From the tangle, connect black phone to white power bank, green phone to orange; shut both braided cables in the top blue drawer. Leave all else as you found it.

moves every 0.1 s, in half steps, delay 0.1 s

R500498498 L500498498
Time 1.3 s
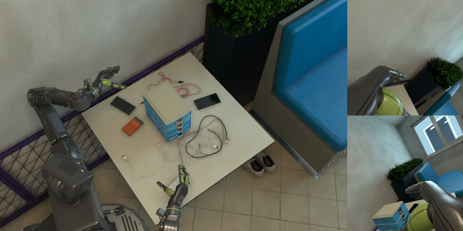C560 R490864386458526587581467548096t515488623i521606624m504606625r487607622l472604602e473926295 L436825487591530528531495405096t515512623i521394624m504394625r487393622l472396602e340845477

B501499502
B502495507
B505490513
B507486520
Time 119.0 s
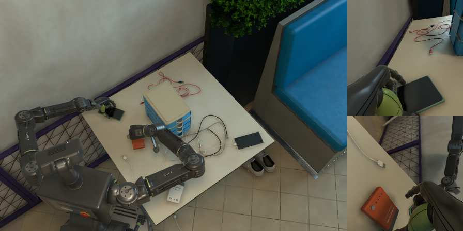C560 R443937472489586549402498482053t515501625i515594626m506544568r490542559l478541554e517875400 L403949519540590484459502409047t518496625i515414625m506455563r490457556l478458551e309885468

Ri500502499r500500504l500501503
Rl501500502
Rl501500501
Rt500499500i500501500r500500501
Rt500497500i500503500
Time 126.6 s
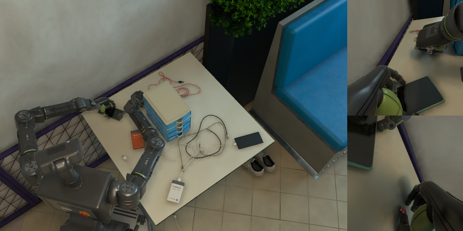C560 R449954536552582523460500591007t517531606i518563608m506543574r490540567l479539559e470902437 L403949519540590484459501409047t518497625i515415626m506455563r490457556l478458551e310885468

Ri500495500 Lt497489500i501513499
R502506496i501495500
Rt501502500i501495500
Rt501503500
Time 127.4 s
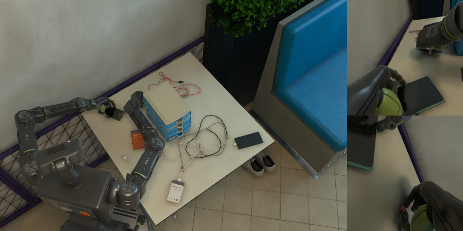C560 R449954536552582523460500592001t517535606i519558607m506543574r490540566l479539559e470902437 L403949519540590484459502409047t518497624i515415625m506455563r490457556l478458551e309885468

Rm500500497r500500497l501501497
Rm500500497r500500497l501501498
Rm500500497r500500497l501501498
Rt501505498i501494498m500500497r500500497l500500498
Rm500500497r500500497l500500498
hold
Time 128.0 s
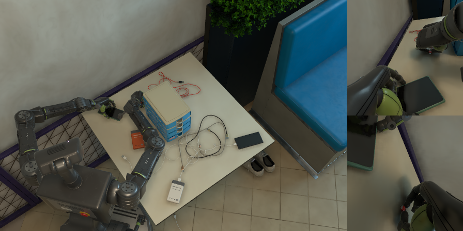C560 R449954536552582523460500592000t518535605i519557607m507544568r490540561l479540554e470902437 L403949519540590484459502409047t518497624i515415625m506455563r490457556l478458551e309885468

R500500494t500505498m500500497r500501497l500501498
R496496492500502500500
R490494482500506502500e506496500
R482494470498510504500t500505498m500501498r500501499l500501499
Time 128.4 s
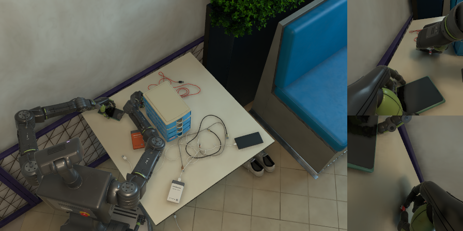C560 R448954535552582523461500592000t518535606i519557608m507544565r490541558l478541552e471903437 L403949519540590483459501409047t518497624i515415625m506455563r490457556l478458551e309885468

R478494464498512506500t500504499i500495498l500501499
R478496460498514506500t500503499i500496498r499501499
R480496460498514506500t500502499i500497498m500500501r499501500
R478496460498514506500m500500502r500501501l501499501
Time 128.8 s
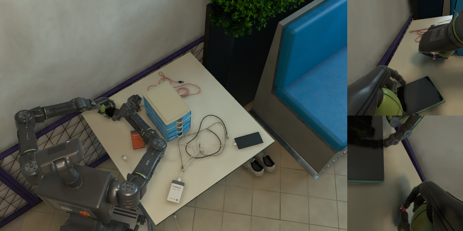C560 R444953528551584518468500595001t517534606i519556608m507545563r490542557l478542551e473903436 L403949519540590484459501409047t518497624i515415625m506455563r490457556l478458551e309885468

R478496460498514506500m500500503r500500502l501499502
R478496462498512506500
R478496462498512506500
R478498460498514506500
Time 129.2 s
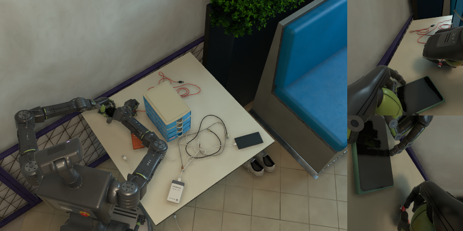C560 R439953519548587511478499598001t517534606i519556608m507544566r490542559l479541553e474906434 L403949519540590484459501409047t518497624i515415625m506455563r490457556l478458551e309885468

R478498460498514506500e498506498
R478498462498514506500e496504500
R480496462498512504500
R478498462498512506500
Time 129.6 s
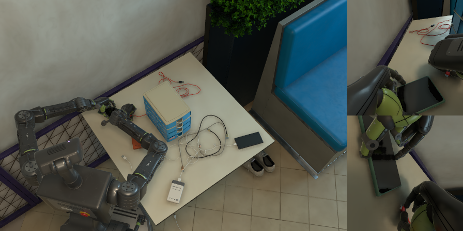C560 R434953511545589506489499599001t517534606i519556607m507544566r490542559l479541553e473908434 L403949519540590484459501409047t518497624i515415625m506455563r490457556l478458551e309885468

R484502470498510504500
R490506480498506502500t500502499i500498499r500500501l500500501
R496504490t500501500i500499500r500500501l500500501
Rt500499500i500501500r500500499l500500499
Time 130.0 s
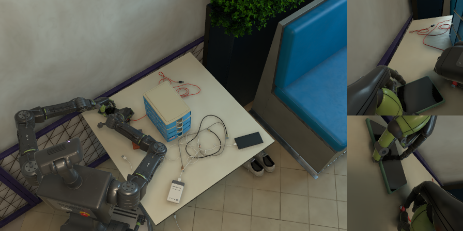C560 R430954505543590502494500600001t517534606i519556608m507544566r490542559l479541553e472910433 L403949519540590484459502409047t518497624i515415625m506455563r490457556l478458551e309885468

Rt500496501i499503500r500500499l500500499
Rt500494501i499506500
Rt500494500i499508500m500500502r500499503l501499502
R500498498t500497500m500499505r500499505l501499504
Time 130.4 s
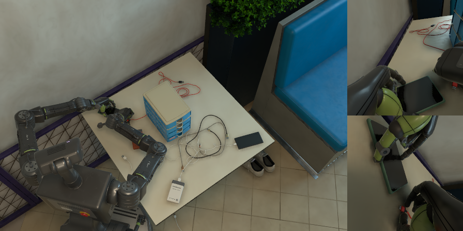C560 R430954505543590502494500600008t517530607i518561608m507544566r490542559l478541553e472910433 L403949519540590484459501409047t518497624i515415625m506455563r490457556l478458551e309885468

Rm500500506l500500503
Rm500500505r500500504l500500503
Rm500500503
R502496498r500500502l500500502
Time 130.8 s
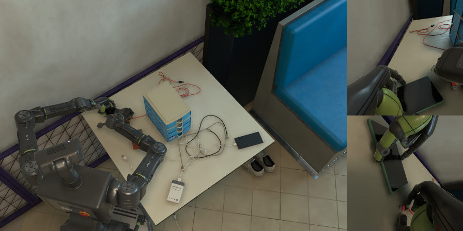C560 R430954505543590502494500600012t517528607i517565608m507544572r490541564l478540556e472910433 L403949519540590484459501409047t518497624i515415625m506455563r490457556l478458551e309885468

R502486498500502502500m500500501l500500501
R502476498500502506500
R502476498502502516500r500500501l500499501
R504484498502504524500
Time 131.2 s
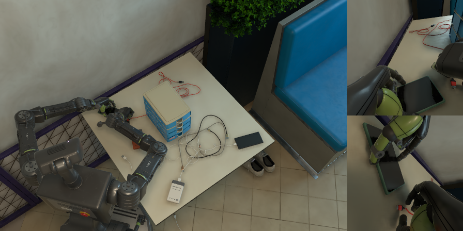C560 R430951505540592502495500600012t517528607i517566608m507544574r490541565l478540558e473910433 L403949519540590484459501409047t518497624i515415625m506455563r490457556l478458551e309885468

R506492496500504530500
R504494496500504534500l501500501
R504494494500504534500
R506494496500504534500
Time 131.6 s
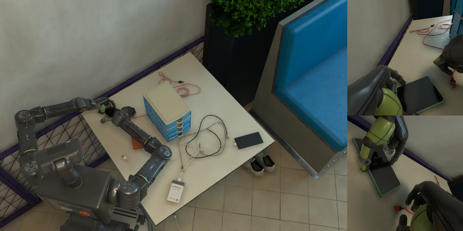C560 R430950505519598501498499600012t517528607i517566608m507544574r490541566l479539559e478912429 L403949519540590484459501409047t518497624i515415625m506455563r490457556l478458551e309885468

R506496496500504534500e528510476
R506496496500506534500
R504496494500506534500
R502496494502504534500
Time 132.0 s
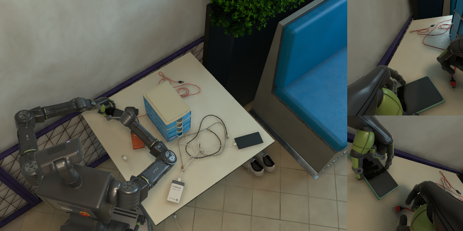C560 R430949504493600501502499600012t517528607i517566608m507544574r490541566l479539560e484914424 L403949519540590484459501409047t518497624i515415625m506455563r490457556l478458551e309885468

R504496496502504534500
R504496496500504532500
R504496498500504520500
R502498498
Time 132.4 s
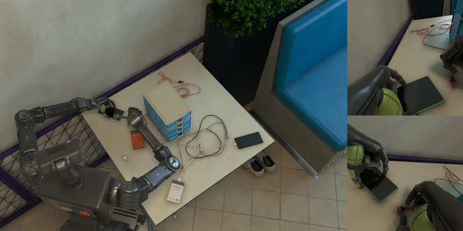C560 R429949503470595501505500600012t517528607i517566608m507544574r490541566l479539560e488918418 L403949519540590484459501409047t518497624i515415625m506455563r490457556l478458551e309885468

hold
hold
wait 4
R500504500500486500500
R498508504500474500500
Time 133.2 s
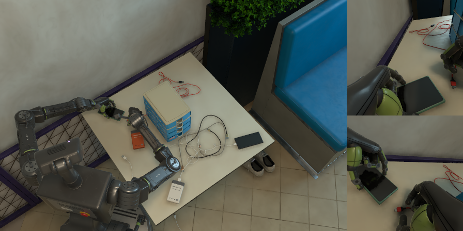C560 R429949503469595502506500600012t517528607i517566608m507544574r490541566l479539560e488919417 L403949519540590484459501409047t518497624i515415625m506455563r490457556l478458551e309885468

R498508508500470500500
R496506508502468500500
R496508506502470500500
R496510506500472500500
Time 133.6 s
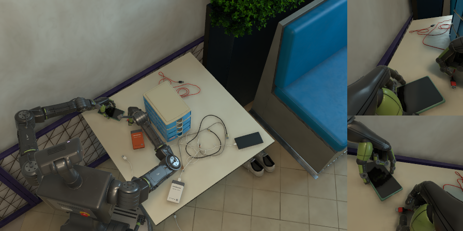C560 R429951504470595495485500599012t517528607i517566608m507544574r490541566l479539560e488917419 L403949519540590484459501409047t518497624i515415625m506455563r490457556l478458551e309885468

R498510506500478500500
R498510502500486500500
R500514498500494500500
R500514498
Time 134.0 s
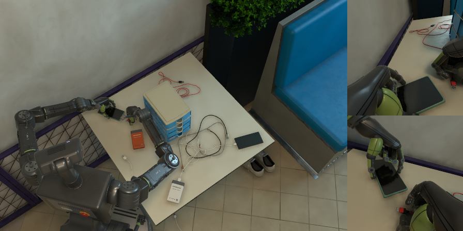C560 R428953506471595490470500595012t517528607i517566608m507544574r490541566l479539560e487916421 L403949519540590484459501409047t518497624i515415625m506455563r490457556l478458551e309885468

R500508498
hold
R500504498500500500500
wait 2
R500504500
R500506500t500505500i501495500
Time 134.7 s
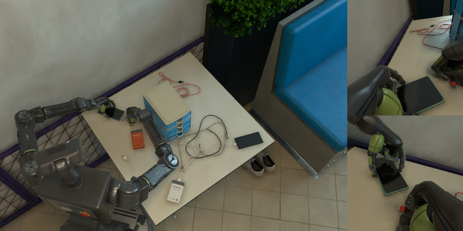C560 R428955505471595490468500595011t518528606i517566608m507544574r490541566l479539560e486916421 L403949519540590484459502409047t518497624i515415625m506455563r490457556l478458551e309885468

hold
Ri501495500
Ri500495500
hold
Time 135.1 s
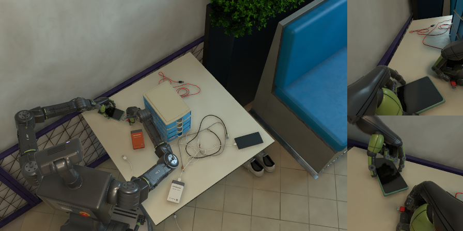C560 R428955506471595490468500595005t518532606i518561608m507544574r490541566l479539560e486916421 L403949519540590484459502409047t518497624i515415625m506455563r490457556l478458551e309885468

Rt499501501i500495501
Rt499502501i500495501
Rt499500500i500500501
Rt500501499i500499498r500500499l500500499
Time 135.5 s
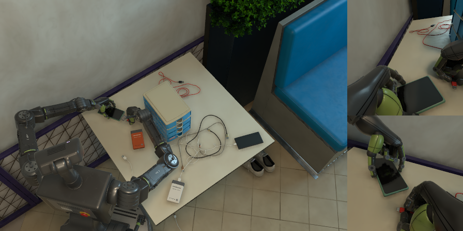C560 R428955506471595490468500595002t518533606i518557608m507544574r490541566l479539560e486916421 L403949519540590484459501409047t518497624i515415625m506455563r490457556l478458551e309885468

Rt500504498i501497497m500500497r500500497l500500497
Rt500505498i501495497
Rm500500497r500500497
Rt500505498i501494497m500500497r500500497l501501498
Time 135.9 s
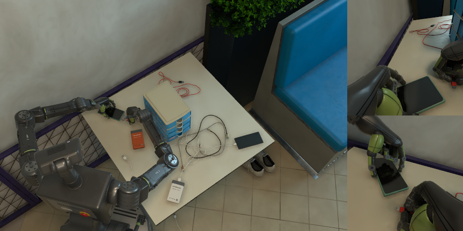C560 R428955506471595490468500595001t518534605i519557607m507544572r490541564l479539557e486916421 L403949519540590484459501409047t518497624i515415625m506455563r490457556l478458551e309885468

Rm500500497l501501498
Rm500500497r500500497l501501498
Rm500500497r500500497l500500498 L498504496
R500498496500502500500 L496504490502494502500
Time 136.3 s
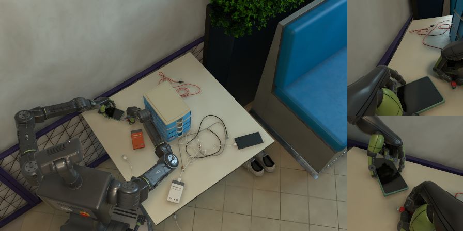C560 R428955506471595490468500595001t518535605i519557607m507544569r490541561l479540555e486916421 L403949519540590484459501409047t518497624i515415625m506455563r490457556l478458551e309885468

R500494498500506500500m500500497r500501497l500500498 L494504482502488502500
R498492498500518500500t500504499i501494498m500500497l500501498 L492506476502486500500
R498492498500528500500t500502500i501496499 L492506474502486500500
R498494496500532500500i501497499m500501500r499501500e502506494 L494506474502486500500
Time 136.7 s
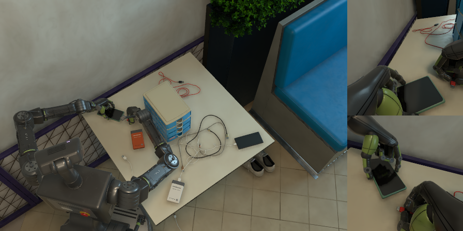C560 R428955506470595492474500596001t518535606i519557608m507544565r490541558l479541553e486917420 L402949517540591487465502406047t517497624i515415625m506455563r490457556l478458551e307886467

R498496498500534500500m500500502l500500501 L494506476502486500500
R498498498500534500500r500500501 L494506476500486500500
R496498498498534500500r500500501 L494508478500488500500
R496496498500534500500 L496510482502490500500
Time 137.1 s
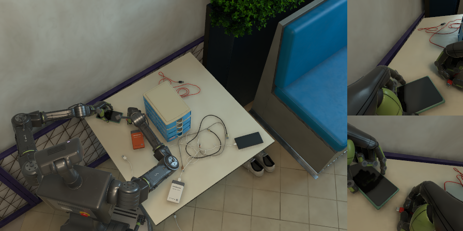C560 R428955506469595499498500600001t518534606i519556608m507544565r490542558l478541553e486919419 L401949513541591491475501403047t517497624i515415625m506455563r490457556l478458551e305888466

R496498498500534500500 L498512486502492500500e498506498
R498498498500530500500 Lt499489500e498506498
R498500500500526500500 L500512492
R496506498500516500500
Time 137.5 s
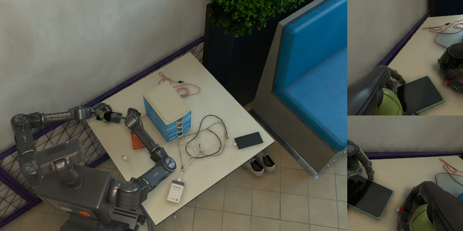C560 R427954506470595506520500598001t518534606i519556608m507544566r490542559l478541553e482922419 L400949511542590493480502402047t517496624i515414625m506455563r490457556l478458551e304889465

R496512498
hold
Rt500502499m500500501r500500501l501499501
Rt500503498i500497498
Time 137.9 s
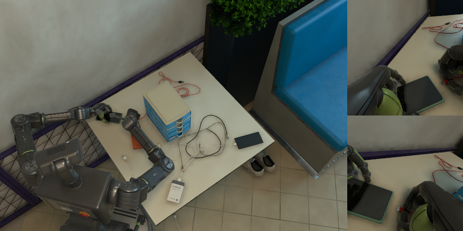C560 R426955506471595509529500596001t518534606i519556608m507544566r490542559l478541553e480924419 L400949511542590493480501402047t518496624i515414625m506455563r490457556l478458551e304889465

Rt500504498i500496498m500500499r500501499l500500499
R500504500500498500500t500505497i501494497r500501498
R494502502500486496500t500509496i501491496
R488500504500474492500t501510495i502490495m500501498r500501498l500501499
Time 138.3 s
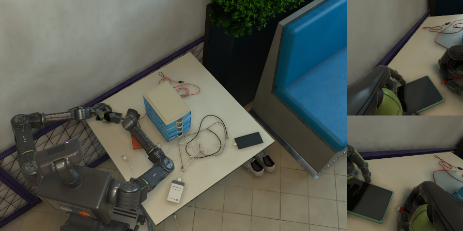C560 R426955507471595509529500596001t518534606i519556608m507544565r490542558l478541553e480924419 L400949511542590493480501402047t518496624i515414625m506455563r490457556l478458551e304889465

R482498504500470492500t501511495i502489495
R484496502500474494500t501510495i502490495l500501499
R488496502500484496500t500511495i502490494m500500499e500486512
R492498500t500507497i502493496r500500499e500490508
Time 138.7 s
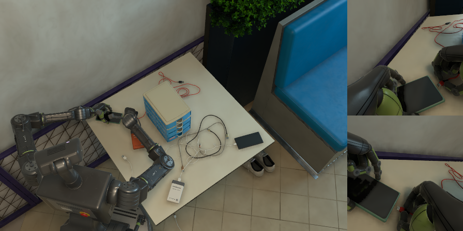C560 R423955507475597504511499599001t519534606i519556608m507545564r490543557l478542552e481921421 L400949511542590492480501402047t518496624i515414625m506455563r490457556l478458551e304889465

R494498500t499505498i500495497
R496498500
R496496500t500505498
hold
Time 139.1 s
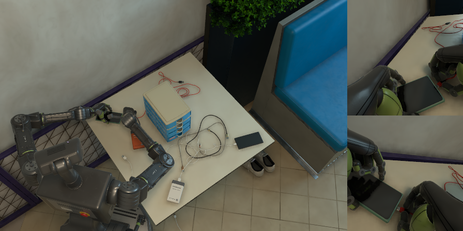C560 R422955508475597503508499600001t517534606i518556608m507545563r490543556l478542551e480920422 L400949511542590493480501402047t518496624i515414625m506455563r490457556l478458551e304889465

R500494498t501506497
R500494498t501505498
R500494498t501506497i501493496
R500496500500500502500t501505498i501495497
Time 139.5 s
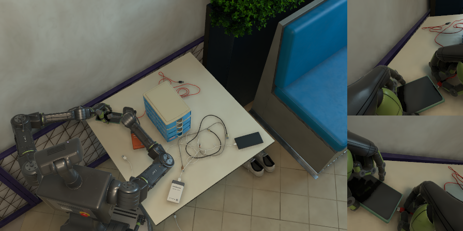C560 R422955508475597503508499600001t517534606i518556608m507545563r490543556l478542551e480919422 L400949511542590493480501402047t518496624i515414625m506455563r490457556l478458551e304889465

R500498500500500504500
R502502502500500506500
R502502502500500506500
R500500502500500504500
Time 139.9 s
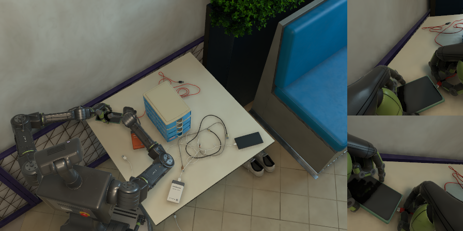C560 R422955508473596503508499600001t517534606i518556608m507545563r490543556l478542551e480920422 L400949511542590493480501402047t518496624i515414625m506455563r490457556l478458551e304889465

R500500502500500504500
R500500502500502502500
R502500498500510502500
R500500496500518500500t502506497i501494496
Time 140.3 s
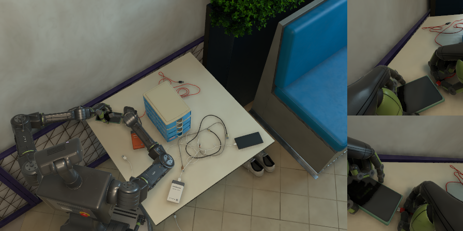C560 R421955509470595503508499600001t517534606i518556608m507545563r490543556l478542551e480920422 L400949511542590493480501402047t518496624i515414625m506455563r490457556l478458551e304889465

R500500494500522500500t502508497i502493496
R498498494500524500500t502509496i502492495
R498498494500524500500t502510495i502491494 Lt496490501
R498498494500522500500i501489494
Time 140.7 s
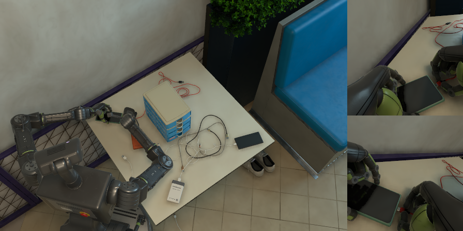C560 R421955508471595508523499597001t518535606i519556608m507545563r490543556l478542551e478922421 L400949511542590493480501402047t519496624i515414625m506455563r490457556l478458551e304889465

R496500496500516500500t502511494
R494500496500510500500
R494500494500506500500i502489493 L502512492
R492500494
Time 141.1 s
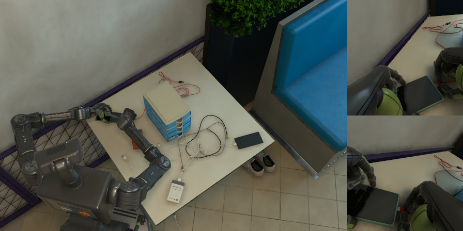C560 R421955508472595511535499594001t518534606i518556608m507545563r490543556l478542551e476924421 L400949511542590493481501402047t519496625i515414625m506455563r490457556l478458551e304889465

R492500498
R492500500498496500500
hold
R492498500500496500500
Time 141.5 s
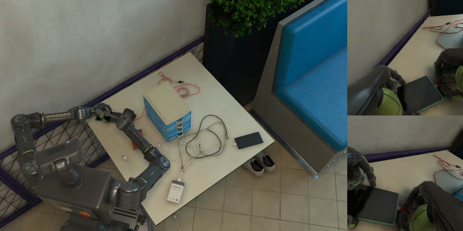C560 R421955507472595511536500593001t518534606i519556608m507545563r490543556l478542551e475924421 L400949511542590493481501402047t519496625i514414625m506455563r490457556l478458551e304889465

hold
hold
R498498498500492500500 Lt495489500i502513500
R502498500500486500500
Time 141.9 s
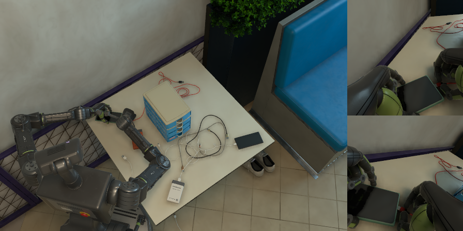C560 R421955507472595511535500594001t519534606i519556608m507545563r490543556l478542551e475924422 L400949511542590493481501402047t519496625i514415625m506455563r490457556l478458551e304889465

R504498500500484498500
R506498500500482498500
R504498502498478496500
R504498502498472496500t500508496i501492496
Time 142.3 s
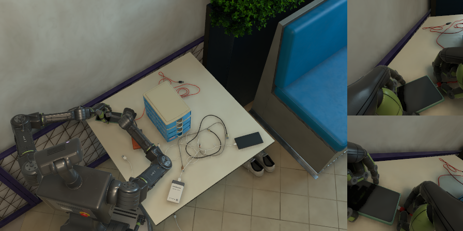C560 R421955507472596508526499597001t519534606i519556608m507545563r490543556l478542551e478923421 L400949511542590493481501402047t519496625i515414625m506455563r490457556l478458551e304889465

R502496504500466496500t500505497i501495497
R502498504502466496500
R500498502502468498500e514478508
R498498502500472498500
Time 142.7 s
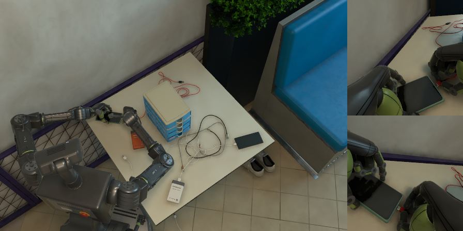C560 R422955508474597501501500600001t519534606i519556608m507545563r490543556l478542551e480919423 L400949511542590493480501402047t518496625i515414625m506455563r490457556l478458551e304889465

R498498502500482498500
R496500498500492500500
R496498498
R496498498i501494497
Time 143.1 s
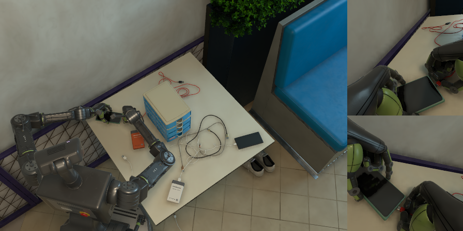C560 R421955508475597497487500599001t518534606i519556608m507545563r490543556l478542551e482916424 L400949511542590492480501402047t518496624i515414625m506455563r490457556l478458551e304889465

R496498500t500507497i501493496
R496496498t501508497i502492496
Rt501509496i502491495
R498494498t502510495i502490494
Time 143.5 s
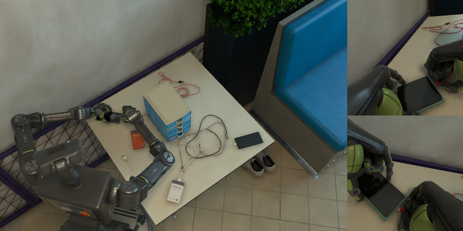C560 R421955509475597497487500599001t518534606i519556608m507545563r490543556l478542551e481916424 L400949511542590492480501402047t518496624i515414625m506455563r490457556l478458551e304889465

R498494498t502511494i502489493
R498494500
R498498500500500504500
R498500502500500506500i498489493
